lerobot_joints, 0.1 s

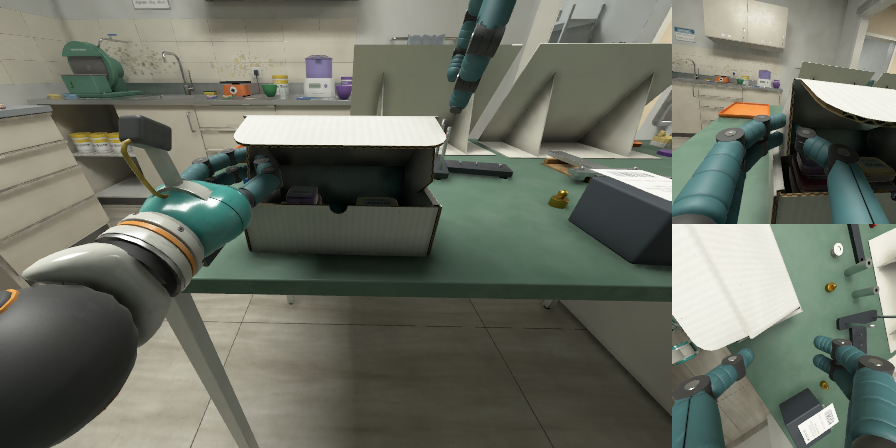R joints 82 52 -47 109 74 -102 91, 498 -138 196, 32 3 -95, 88 -39 28, 65, tips 0 -42 145, 12 40 147, -12 40 146. L joints 19 31 -43 122 -57 -49 169, 491 103 107, 98 -15 10, -16 -99 5, 0, tips 0 10 145, 12 -4 146, -12 -6 146. Torso joints 475. Base. Head 0 32. Camera 197 0 200, 85 0 -52, 0 -100 0
{"right_j1.pos": 82.5, "right_j2.pos": 52.4, "right_j3.pos": -46.9, "right_j4.pos": 109.1, "right_j5.pos": 74.4, "right_j6.pos": -101.5, "right_j7.pos": 90.8, "right_grip.pos": 52, "right_thumb_x.pos": 0.0, "right_thumb_y.pos": -41.8, "right_thumb_z.pos": 145.1, "right_index_x.pos": 11.5, "right_index_y.pos": 40.3, "right_index_z.pos": 146.5, "right_middle_x.pos": -11.5, "right_middle_y.pos": 40.3, "right_middle_z.pos": 146.3, "left_j1.pos": 18.9, "left_j2.pos": 30.7, "left_j3.pos": -43.5, "left_j4.pos": 121.9, "left_j5.pos": -56.9, "left_j6.pos": -49.3, "left_j7.pos": 169.3, "left_grip.pos": 0, "left_thumb_x.pos": 0.0, "left_thumb_y.pos": 9.6, "left_thumb_z.pos": 145.2, "left_index_x.pos": 11.5, "left_index_y.pos": -4.3, "left_index_z.pos": 145.6, "left_middle_x.pos": -11.5, "left_middle_y.pos": -6.5, "left_middle_z.pos": 146.1, "t1.pos": 475.1, "forward.pos": 0.0, "left.pos": 0.0, "turn_left.pos": 0.0, "pan.pos": -0.1, "tilt.pos": 31.5}

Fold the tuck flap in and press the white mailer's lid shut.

{"right_j1.pos": 90.8, "right_j2.pos": 48.0, "right_j3.pos": -54.3, "right_j4.pos": 102.1, "right_j5.pos": 82.9, "right_j6.pos": -100.5, "right_j7.pos": 81.1, "right_grip.pos": 52, "right_thumb_x.pos": 0.0, "right_thumb_y.pos": -42.0, "right_thumb_z.pos": 145.1, "right_index_x.pos": 11.5, "right_index_y.pos": 41.1, "right_index_z.pos": 146.3, "right_middle_x.pos": -11.5, "right_middle_y.pos": 40.5, "right_middle_z.pos": 146.3, "left_j1.pos": 18.9, "left_j2.pos": 30.8, "left_j3.pos": -43.4, "left_j4.pos": 122.0, "left_j5.pos": -56.9, "left_j6.pos": -49.1, "left_j7.pos": 169.4, "left_grip.pos": 0, "left_thumb_x.pos": 0.0, "left_thumb_y.pos": -5.6, "left_thumb_z.pos": 137.3, "left_index_x.pos": 11.5, "left_index_y.pos": 8.8, "left_index_z.pos": 139.1, "left_middle_x.pos": -11.5, "left_middle_y.pos": 1.1, "left_middle_z.pos": 143.3, "t1.pos": 474.6, "forward.pos": 0.0, "left.pos": 0.0, "turn_left.pos": 0.0, "pan.pos": 0.0, "tilt.pos": 31.5}
